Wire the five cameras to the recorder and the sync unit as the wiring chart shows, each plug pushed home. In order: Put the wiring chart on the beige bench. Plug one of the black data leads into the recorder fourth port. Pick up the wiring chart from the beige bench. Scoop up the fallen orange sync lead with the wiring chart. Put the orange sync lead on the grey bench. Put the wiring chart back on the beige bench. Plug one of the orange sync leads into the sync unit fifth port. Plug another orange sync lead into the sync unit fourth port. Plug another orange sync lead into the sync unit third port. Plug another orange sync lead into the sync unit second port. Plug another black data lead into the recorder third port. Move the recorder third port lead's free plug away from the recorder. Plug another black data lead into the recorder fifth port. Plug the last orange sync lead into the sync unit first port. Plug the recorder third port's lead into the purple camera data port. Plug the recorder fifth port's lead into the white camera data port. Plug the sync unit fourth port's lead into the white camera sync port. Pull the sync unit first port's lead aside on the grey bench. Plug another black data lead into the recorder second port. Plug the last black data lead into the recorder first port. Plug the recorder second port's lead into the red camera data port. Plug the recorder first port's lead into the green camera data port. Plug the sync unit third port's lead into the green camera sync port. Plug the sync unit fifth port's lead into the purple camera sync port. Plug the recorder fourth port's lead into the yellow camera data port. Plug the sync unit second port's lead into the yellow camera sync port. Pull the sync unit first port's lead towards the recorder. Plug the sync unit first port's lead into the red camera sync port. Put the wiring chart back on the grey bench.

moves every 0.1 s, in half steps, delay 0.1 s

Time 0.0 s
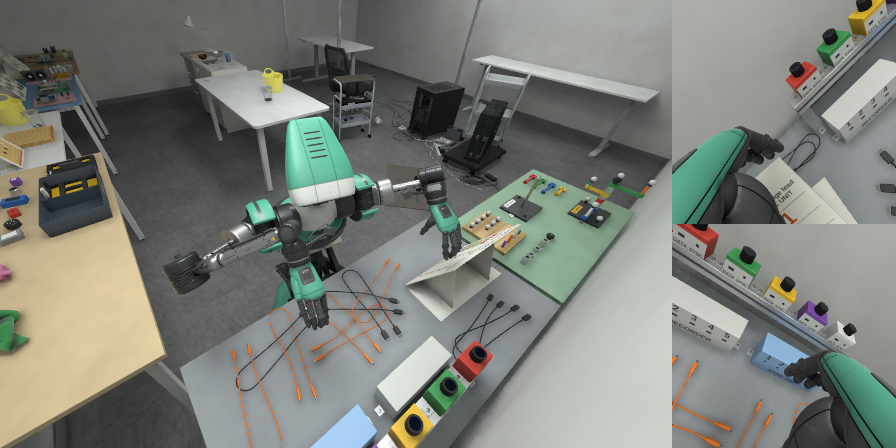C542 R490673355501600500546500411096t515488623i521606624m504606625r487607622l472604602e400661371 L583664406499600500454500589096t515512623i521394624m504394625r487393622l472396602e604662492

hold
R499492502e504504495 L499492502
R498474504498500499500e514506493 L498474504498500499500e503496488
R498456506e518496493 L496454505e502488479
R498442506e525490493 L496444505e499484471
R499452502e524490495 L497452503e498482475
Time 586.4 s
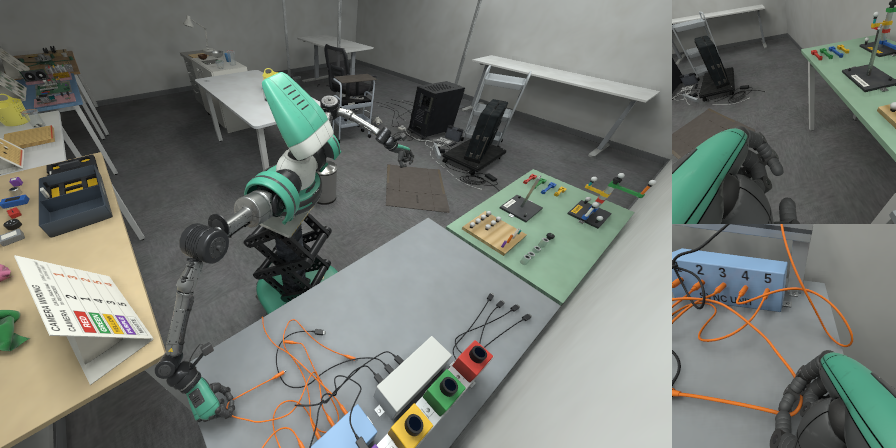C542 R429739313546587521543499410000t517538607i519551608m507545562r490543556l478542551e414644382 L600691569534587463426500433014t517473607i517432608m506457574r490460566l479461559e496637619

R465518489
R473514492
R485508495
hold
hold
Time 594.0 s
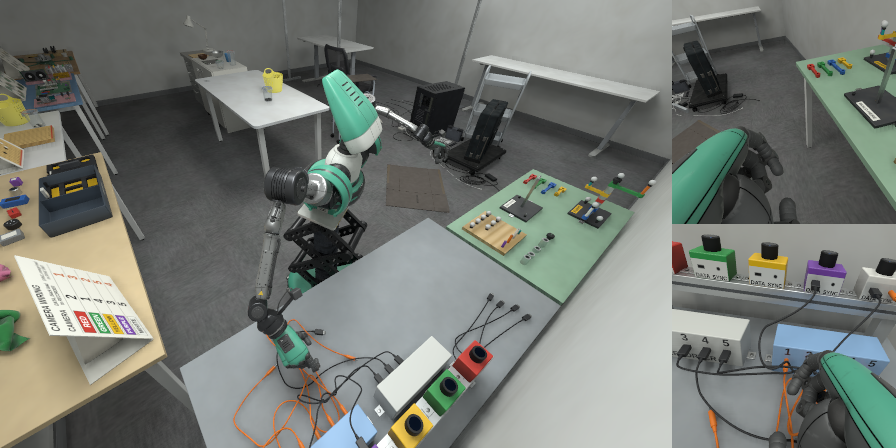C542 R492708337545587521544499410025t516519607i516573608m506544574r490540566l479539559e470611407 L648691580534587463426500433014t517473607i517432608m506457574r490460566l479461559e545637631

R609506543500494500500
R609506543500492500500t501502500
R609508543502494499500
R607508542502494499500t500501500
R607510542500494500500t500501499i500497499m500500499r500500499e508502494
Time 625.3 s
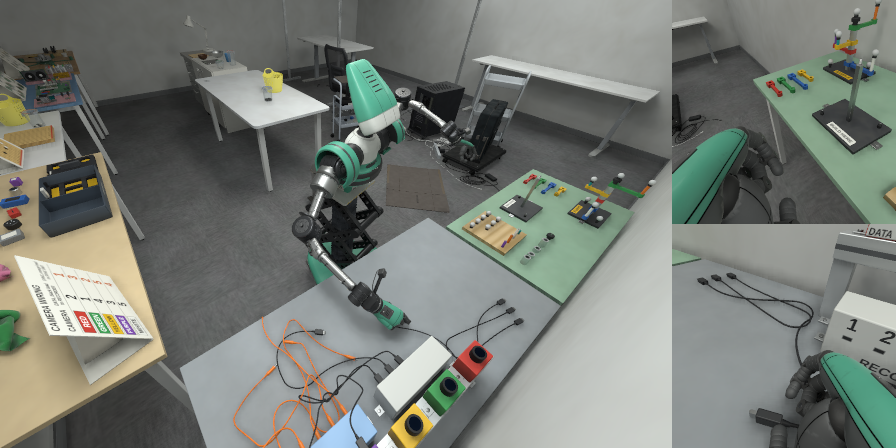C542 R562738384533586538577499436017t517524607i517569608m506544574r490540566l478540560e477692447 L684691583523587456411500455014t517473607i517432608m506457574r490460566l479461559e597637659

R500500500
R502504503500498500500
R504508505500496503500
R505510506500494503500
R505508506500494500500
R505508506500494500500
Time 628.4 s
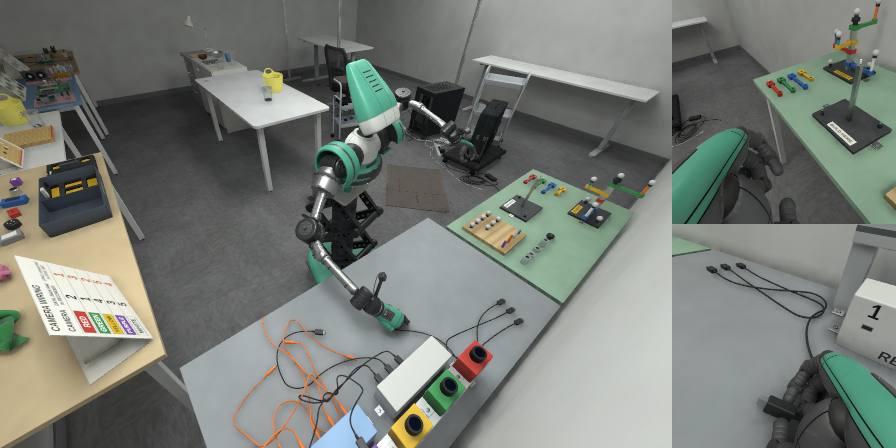C542 R563745386530587540580500440006t518531606i518560608m506544574r490540566l478540560e480695447 L684691583523587456411500455014t517473607i517432608m506457574r490460566l479461559e597637659

Rt500504500i501495500
Ri501495500
Rt500499500i499500500
Rt499503498i500497498m500500499r500500499l501500499
Rt500506497i501494497m500500497r500500497l501500498
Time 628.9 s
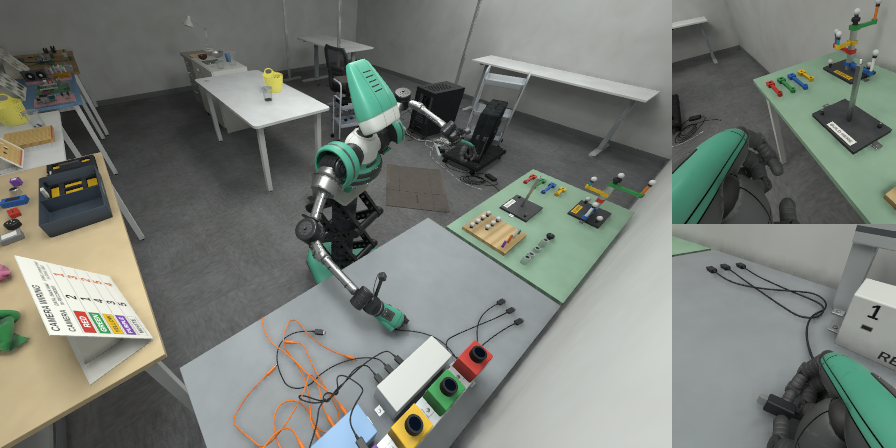C542 R563745386530587540580500440002t518533607i519556608m506544574r490540566l478540560e480695447 L684691583523587456411500455014t517473607i517432608m506457574r490460566l479461559e597637658

Rt500508497i501493497l501500497
Rm500500497r500500497
Ri501493497m500500497r500500497l501500498
Rm500500497r500500497l501500498
Rm500500497r500500497l500500498
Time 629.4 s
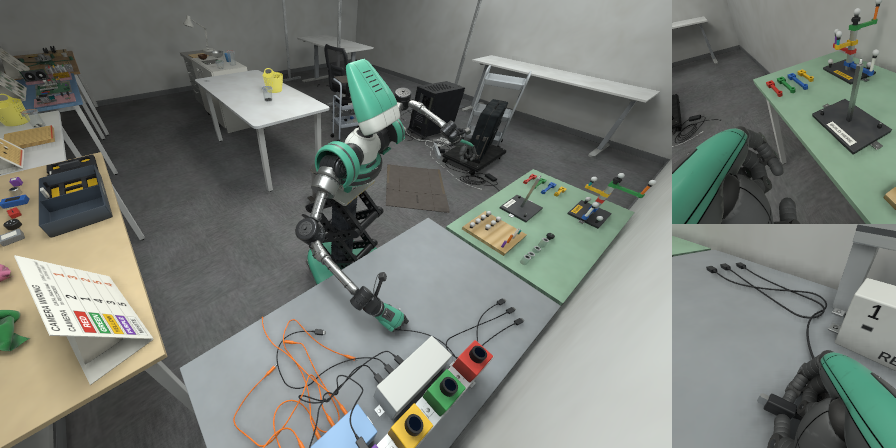C542 R563745386530587540580500440000t518534606i519555607m506544569r490540562l479540556e480695447 L684691583523587456411500455014t517473607i517432608m506457574r490460566l479461559e597637658

hold
Rt500507497m500500497r500501497l500500498
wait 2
Rm500500498l500500499
Rt500503498i500499498m500500501r500500501l500500501
Rt499495501i499508500m500498504r500498503
Rt499493499i498514500m500499508r500499506l500499506
R500504500t499490501i498514501m500500505
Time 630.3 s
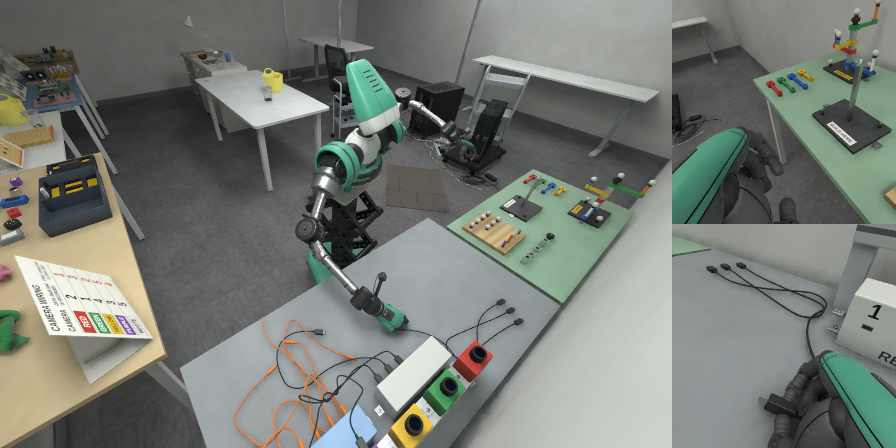C542 R563745386530587540580500440001t518534606i519557607m507543566r490540559l478540554e480695448 L684691583523587456411500455014t517473607i517432608m506457574r490460566l479461559e597637658

Rt499490502i498511501m500501506
Rt499492502i499508501r500500502
Rt499494501r500500502l501500501
hold
Rt499502500i500498500m499500500r500501501
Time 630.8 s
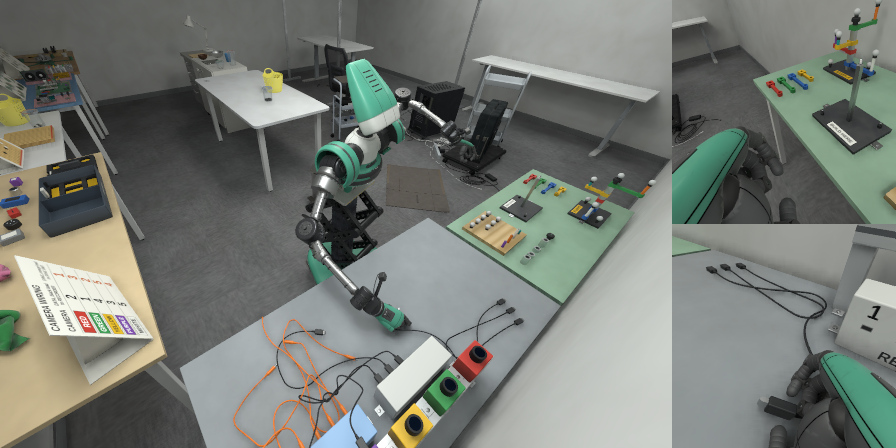C542 R563745386530587539580500440020t517523606i517572607m507543574r490539565l478539559e480695447 L684691583523587456411500455014t517473607i517432608m506457574r490460566l479461559e597637659

R500504503t500506499i501495499m500500497r500501498l500501498
R500494503t500509498i501492498r500500497
R499482498m500500497l501500497
R490466487t500505499m500500497r500500497l501500497
R485460481500498500500t499495501i499504502m500500503r500500502l500500502
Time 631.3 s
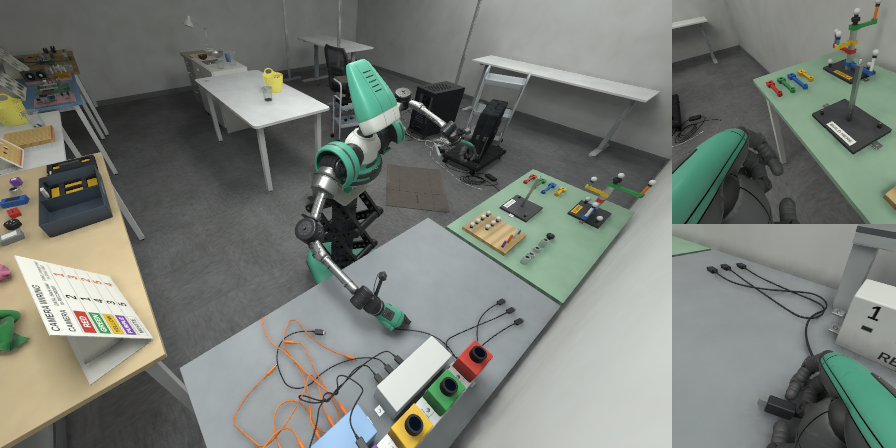C542 R563744386530587540580500439010t517529605i518565605m506543571r491540563l479539557e479694447 L684691583523587456411500455014t517473607i517432608m506457574r490460566l479461559e597637658

R486472485t500494502m500500504r500500502l500500502
R495488494
Rr499500502l500500502
Rt500499500
Rl500500501
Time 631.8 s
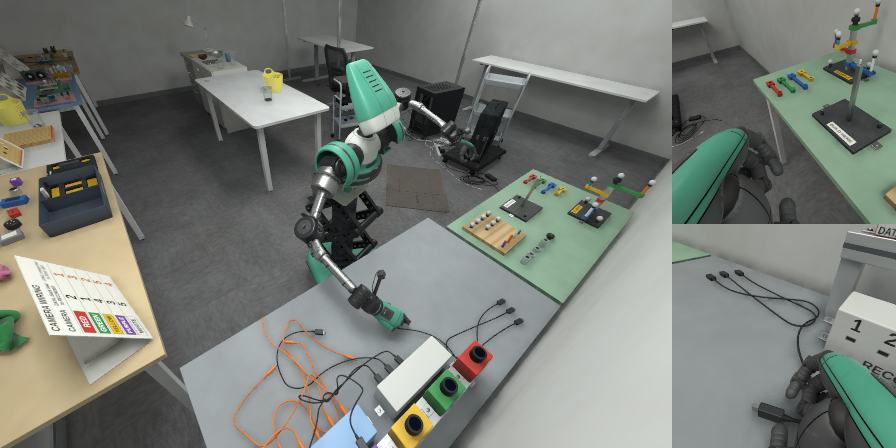C542 R561738383529587540580500440017t517525606i517569607m506543574r490540565l479539559e479692446 L684691583523587456411500455014t517473607i517432608m506457574r490460566l479461559e597637658

R501502502
R505506504
R506508505502502499500
R508508504
R506508505
R506508505500502500500
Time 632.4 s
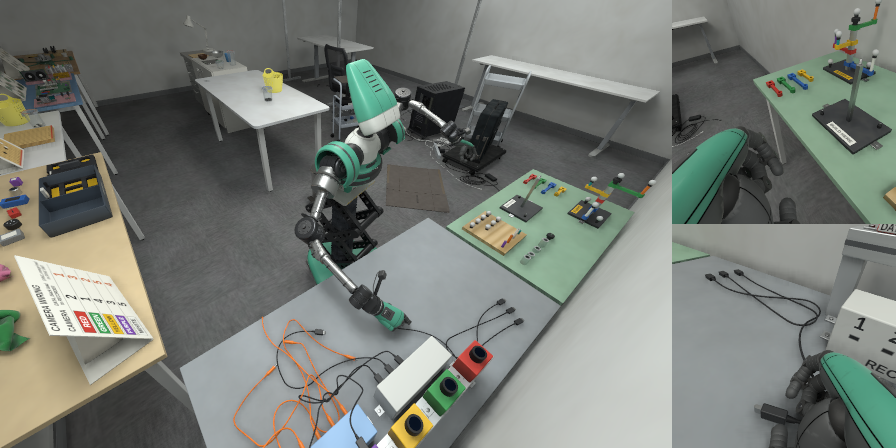C542 R562740384530586540580500439017t517524606i517569607m506543574r490540566l479539560e480693446 L684691583523587456411500455014t517473607i517432608m506457574r490460566l479461559e597637658

R506510505
R505512504
R504512502
R501512502
R500510500
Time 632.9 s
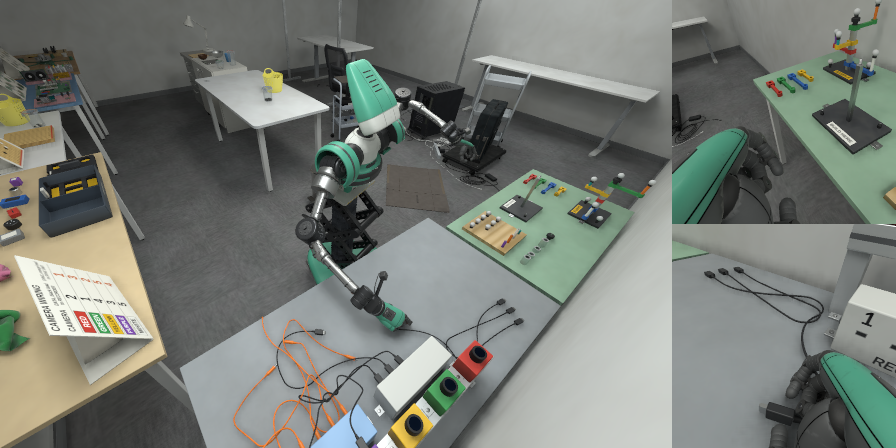C542 R564742385531586540579500439017t517524606i517569607m506543574r490540566l479539560e480694447 L684691583523587456411500455014t517473607i517432608m506457574r490460566l479461559e597637658

R500512500
R500510500
R500512500
R500512500
R500500500
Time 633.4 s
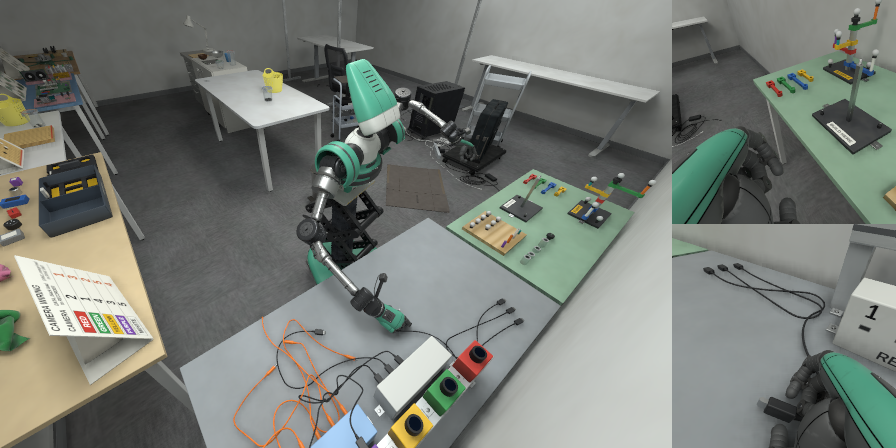C542 R564745385531586540579500439017t517524606i517569607m506543574r490540566l479539560e481695447 L684691583523587456411500455014t517473607i517432608m506457574r490460566l479461559e597637658

Ri500501501
hold
hold
hold
hold
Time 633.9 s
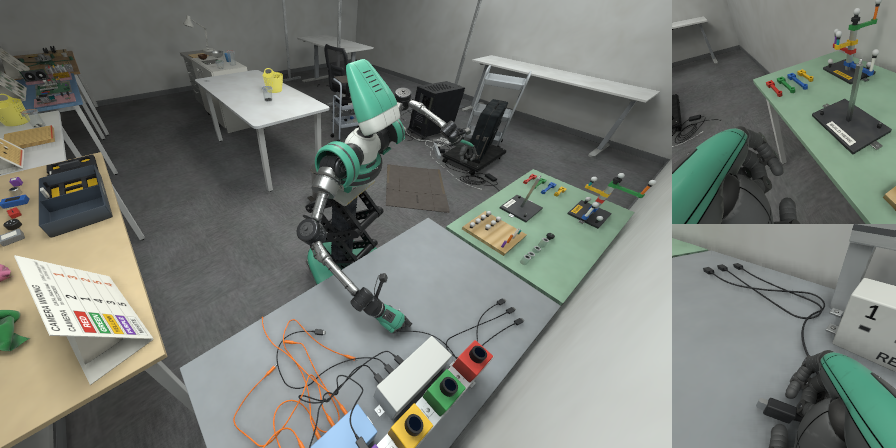C542 R564745385531586540579500439017t517524606i517569607m506543574r490540566l479539560e481695447 L684691583523587456411500455014t517473607i517432608m506457574r490460566l479461559e597637658

R500500500t500502500i500498500
Rt500505500i500495500
hold
Ri500495500
Rt500502500i500495500
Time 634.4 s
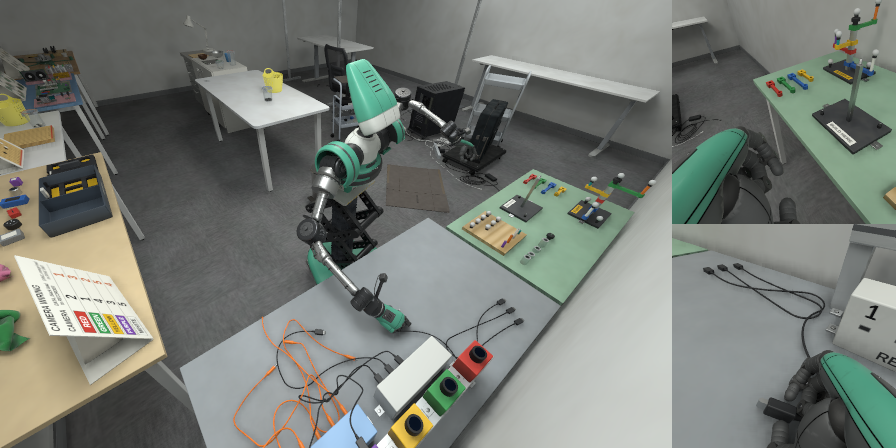C542 R564745385531586540579500439011t517528606i517565607m506543574r490540566l479539560e481695447 L684691583523587456411500455014t517473607i517432608m506457574r490460566l479461559e597637658

hold
R500502500t500502500i500495500
Rt500503500i500495500
R498504501t500503500
Rt500504500i501495500
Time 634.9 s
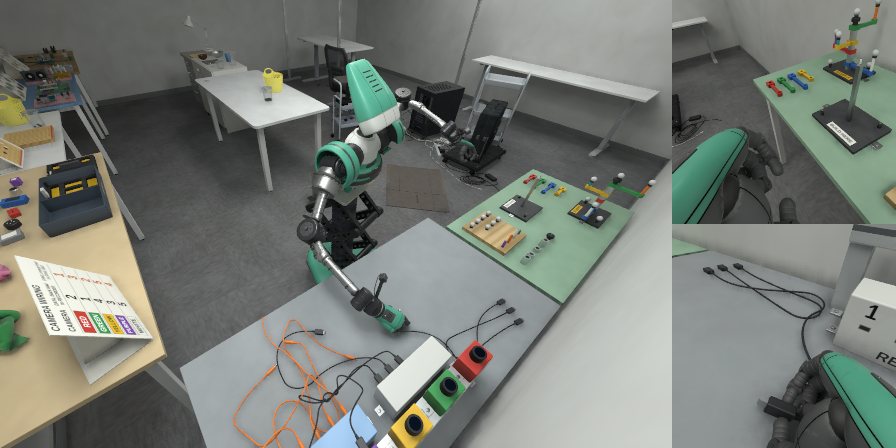C542 R564745385531586540579500439004t518532606i518558608m506543574r490540566l479539560e481695447 L684691583523587456411500455014t517473607i517432608m506457574r490460566l479461559e597637658

Rt500504500i501495500
R500504500t500499500i500500501
Rt500502499i500497499m500500499
Rt500506497i501495497m500500497r500501498l500500497
Rt500508497i501493497r500500497l501500497
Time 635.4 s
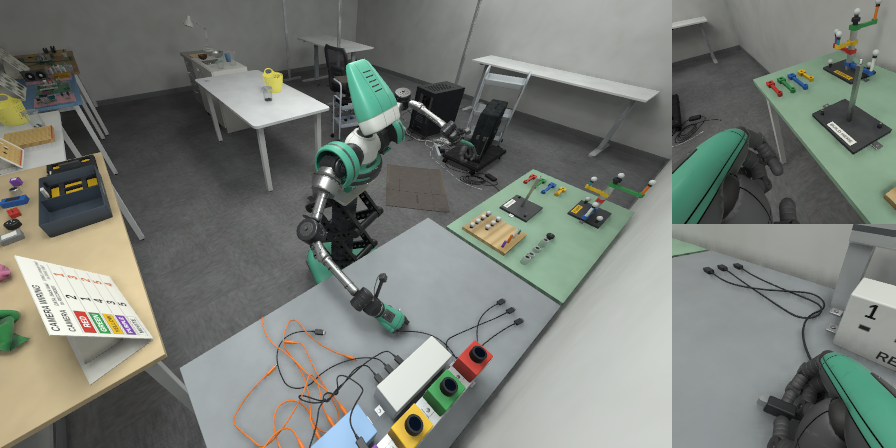C542 R564745385531586540579500439002t518533606i519556608m506543574r490540566l479539560e481695447 L684691583523587456411500455014t517473607i517432608m506457574r490460566l479461559e597637659

Rm500500497
Ri501493497m500500497r500500497l501501497
Rt500507497m500500497r500500497
Rm500500497l500500498
Rt501507497m500500497r500501497l500500498
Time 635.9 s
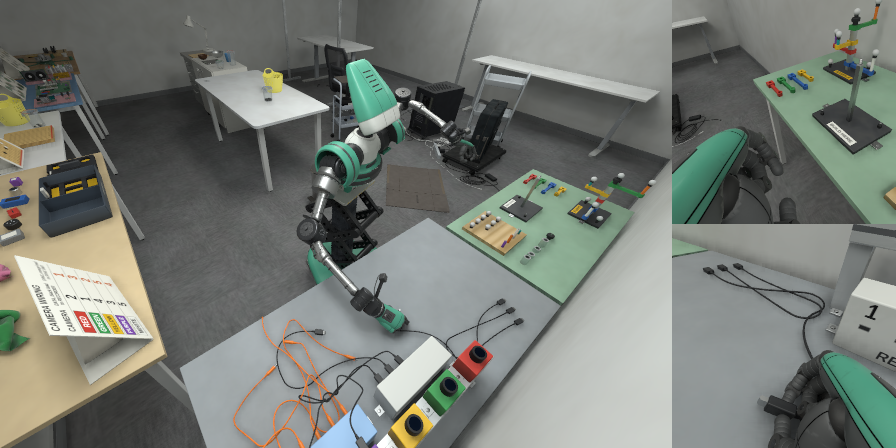C542 R564745385531586540579500439000t518534606i519555608m506544569r490540561l479540555e481695447 L684691583523587456411500455014t517473607i517432608m506457574r490460566l479461559e597637658

hold
Rm500500497r500501497l500501498
hold
hold
R500500500m500501498r500501499l500501499
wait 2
Rm500501499r500501499
hold
Rt500502500i500499498m500499503r500500502l500500501
Rt500495500i499509499m500499506r500498506l500499503
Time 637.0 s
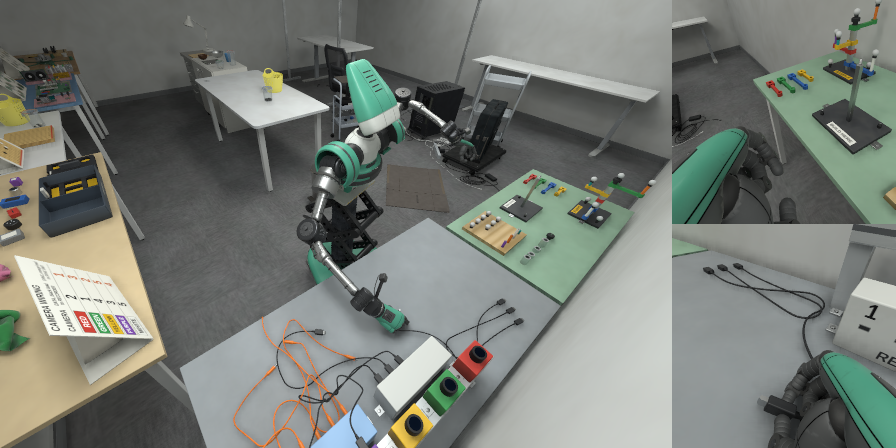C542 R564745385531586540579500439001t518534606i519555608m506545563r490542556l478542551e481695447 L684691583523587456411500455014t517473607i517432608m506457574r490460566l479461559e597637658

Rt499492501i498514500m500498509l500499505
Rt499490501i498513500m500500505r500499503l501499504
Rt499490502m500500506r500500502
Rt499493500r500500502l500500502
Rt499495500
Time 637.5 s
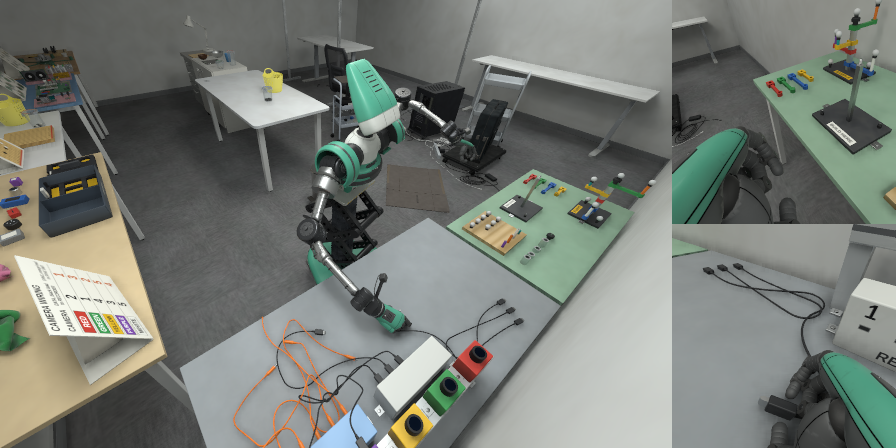C542 R564745385531586540579500439016t517525607i517570607m506544571r490540562l478540556e481695447 L684691583523587456411500455014t517473607i517432608m506457574r490460566l479461559e597637658

Rr500500503l500499503
Rt500503499i500498499l501499502
R500500500t500507499i501495499m500500497r500500499l501499499
R500492500t500509498i501493498r500500497l501500497
R498480497m500500497
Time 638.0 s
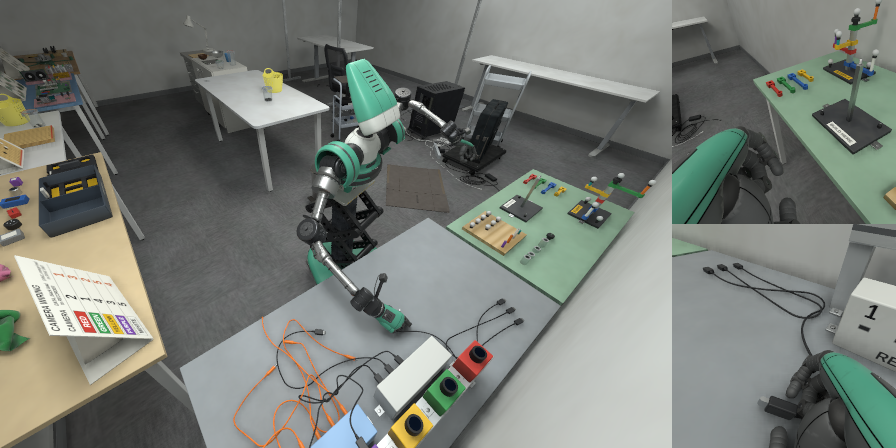C542 R564745385531586540579500439017t517524606i517568607m507544573r490540565l479539559e481695447 L684691583523587456411500455014t517473607i517432608m506457574r490460566l479461559e597637658

R490466487t500497501i499503501m500500503r500500502l500500502
R485462481498498501500r500500502l500500502
R488474484i499505502
Rr500500501l500500501
hold
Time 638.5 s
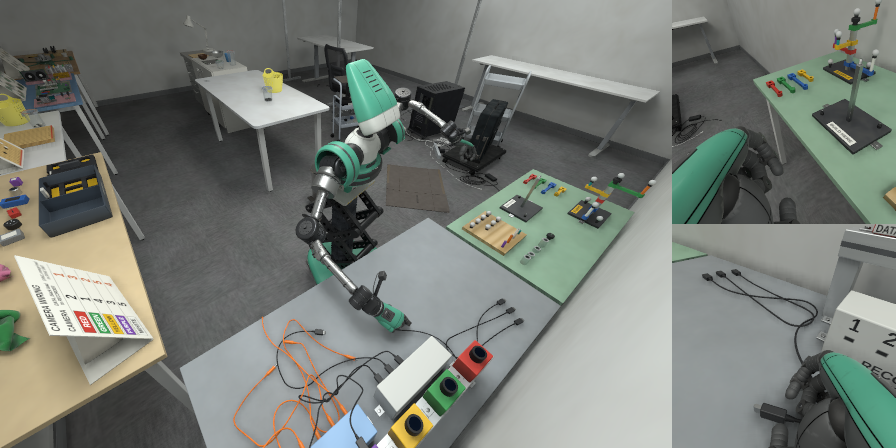C542 R561738382530587540580500439016t517525606i517569607m507544574r490540565l479539559e481692446 L684690583523587456411500455014t517473607i517432608m506457574r490460566l479461559e597637658

R500498500
hold
hold
R501502502
R502504503
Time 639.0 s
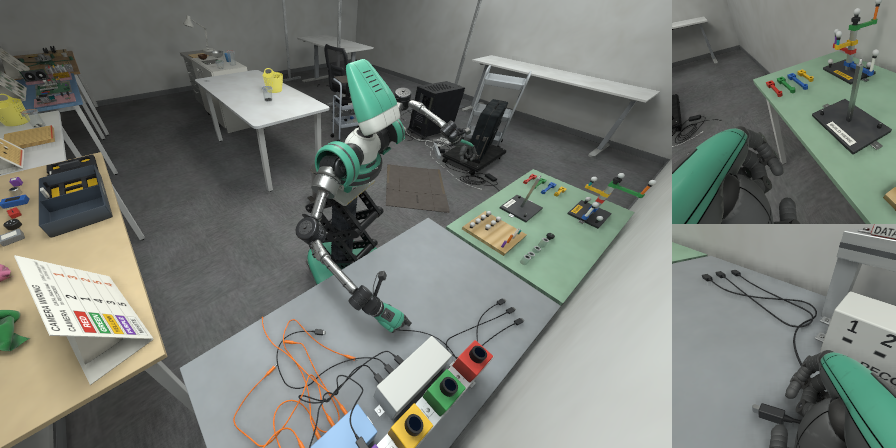C542 R561738382530587540580501439017t517524606i517569608m507544574r490540566l479539559e481692446 L684691583523587456411500455014t517473607i517432608m506457574r490460566l479461559e597637658

R505508504499498498500
R506510505499496498500
R508510504500496497500
R506508505
R505510504500498500500
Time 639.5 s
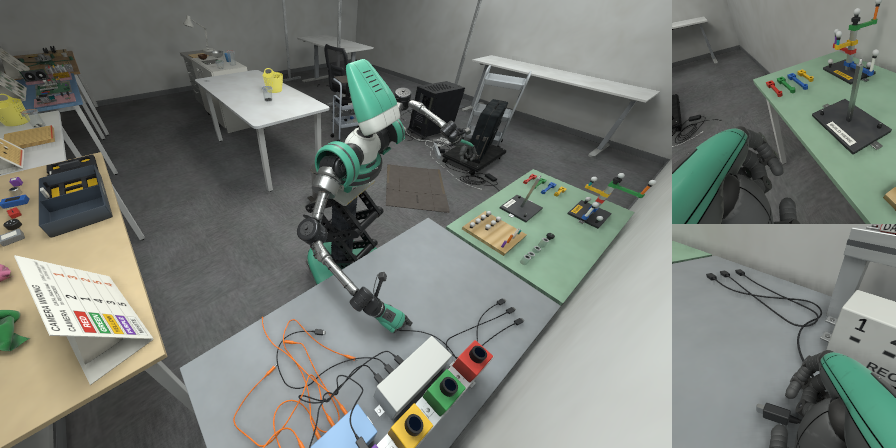C542 R563740383530586540581499441017t517524606i517569608m507544574r490540566l479539559e482694446 L684691583523587456411500455014t517473607i517432608m506457574r490460566l479461559e597637658

R502510503
R503512500
R501512502
R501512502
R500510500
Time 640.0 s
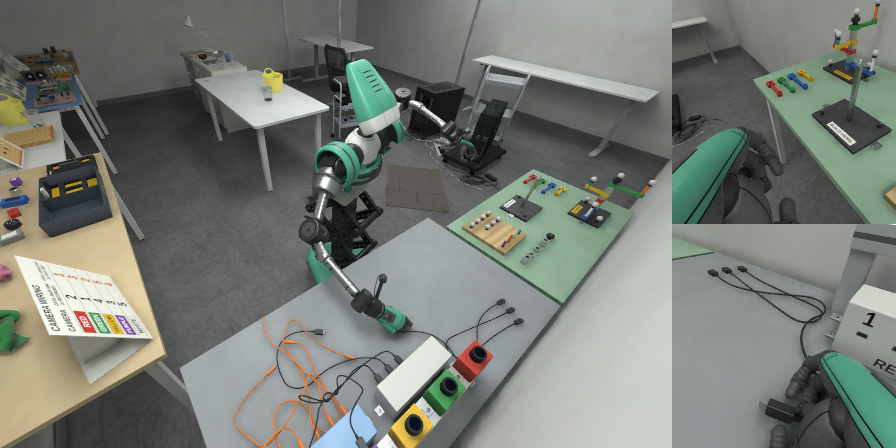C542 R564743384529587541581500442017t517524606i517569608m507544574r490540566l479539559e483695446 L684691583523587456411500455014t517473607i517432608m506457574r490460566l479461559e597637658

R499510498
R500512500
R500512500
R500498500
hold
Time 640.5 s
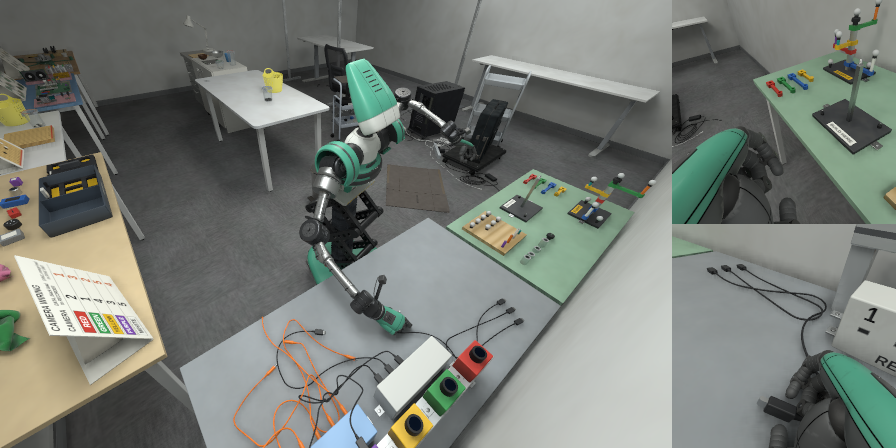C542 R563745383530587540581499442017t518524606i517569607m507544574r490540566l479539559e484696447 L684690583523587456411500455014t517473607i517432608m506457574r490460566l479461559e597637658

hold
hold
hold
hold
R500500500t500504500i500496500
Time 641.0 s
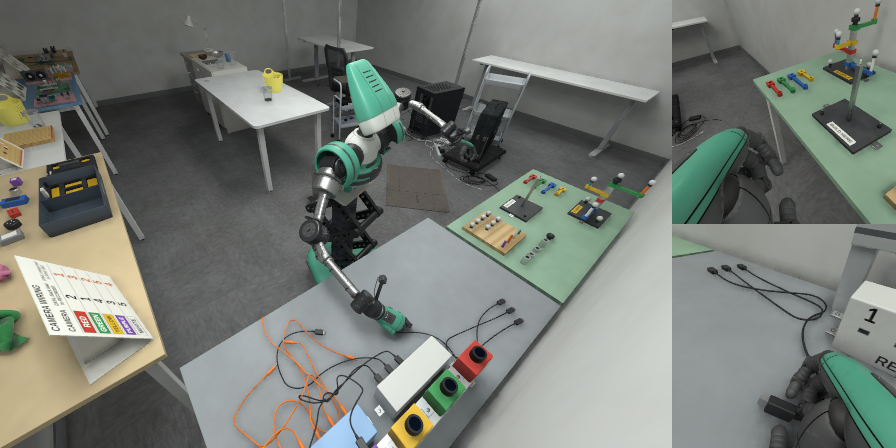C542 R564745384529587540581500442017t517524606i517569608m507544574r490540566l479539559e484695446 L684691583523587456411500455014t517473607i517432608m506457574r490460566l479461559e597637658

Rt501505500i501495500
Ri501495500
Rt500503500i500495500
Ri501495500
Rt500502500i501495500
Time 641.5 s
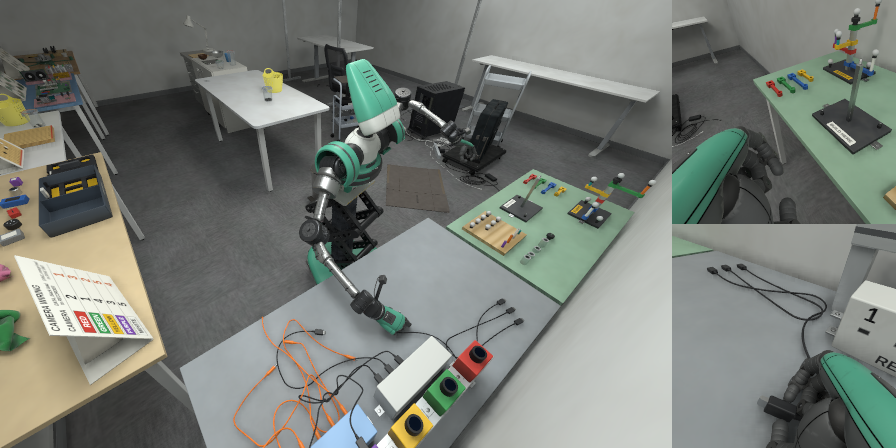C542 R564745383529587540581500442009t518529606i518563608m507544574r490540566l479539559e484695447 L684691583523587456411500455014t517473607i517432608m506457574r490460566l479461559e597637658

Rt500502500i501495500
Rt500503500i500495500
Rt500504500i500495500
Rt500504500i500495500
Rt500500499i500499499
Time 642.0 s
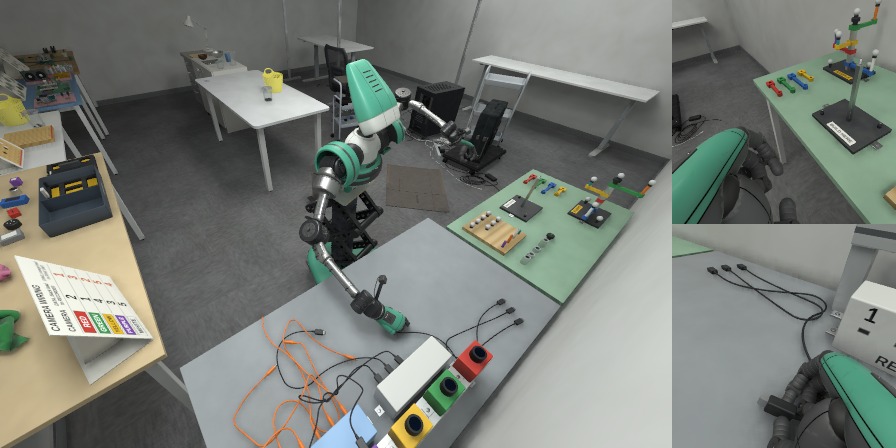C542 R564745383529587540581500442002t517533607i518556608m507544574r490540566l479539559e484695447 L684691583523587456411500455014t517473607i517432608m506457574r490460566l479461559e597637658

R500502500t500503498i501496498m500500499l500500499
R500504500t501507497i502493496m500500497r500500497l500500497
R500504500t501508496i502492496l501500497
R500504500i501493496m500500497r500500497
Rt500507497m500500497r500500497l501501498
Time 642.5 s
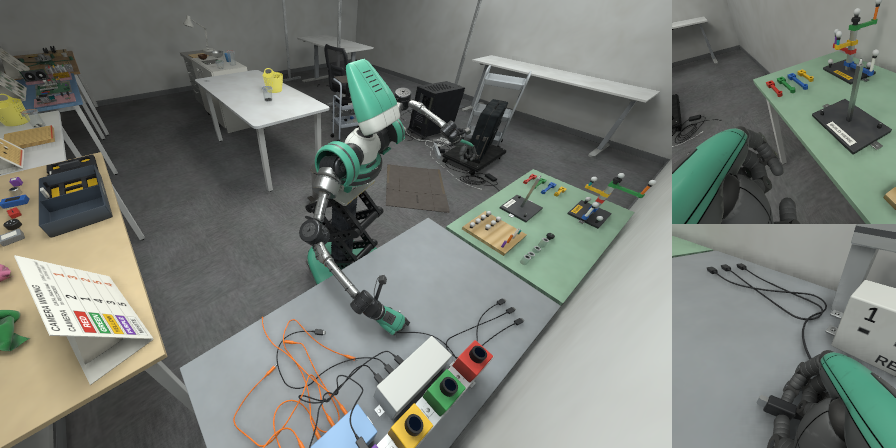C542 R563745383530587540581499442000t518534606i520555608m507544572r490540563l479539557e484696447 L684691583523587456411500455014t517473607i517432608m506457574r490460566l479461559e597637658

Rm500500497l501500498
Rt500507497i501492496m500500497r500500497l500500498
R500506500m500500497r500500497l500500498
hold
R498504501m500500497r500501498l500501498
hold
Rm500500497r499501498l500501498
